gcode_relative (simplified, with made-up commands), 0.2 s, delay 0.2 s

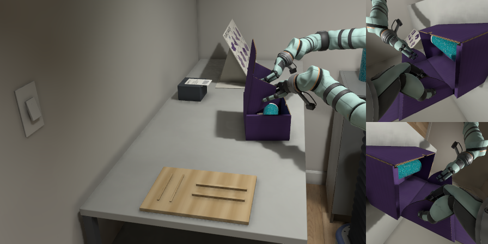R 601 -95 156, 87 0 -50, 0 100 0, 14, tips 13 26 104, 18 52 105, 3 53 105. L 602 91 156, 87 0 -50, 0 100 0, 13, tips 13 -27 104, 18 -52 106, 4 -53 105. Base. Camera 733 1378 666, 11 -90 -42, -99 -10 -5

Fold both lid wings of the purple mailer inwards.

T1 G91 G1 X-0.1 Y-1.8 Z0.0 A0.0 B0.0 C0.0 S7.2
T1 M100 (index) 0.0 -4.1 0.2
T1 M100 (middle) 0.0 -3.6 0.1
T2 G91 G1 X-0.1 Y1.9 Z-0.2 A0.0 B0.0 C0.0 S5.3
T2 M100 (thumb) 0.7 0.9 0.3
T2 M100 (index) 0.0 4.7 -0.7
T2 M100 (middle) 0.0 4.5 0.1
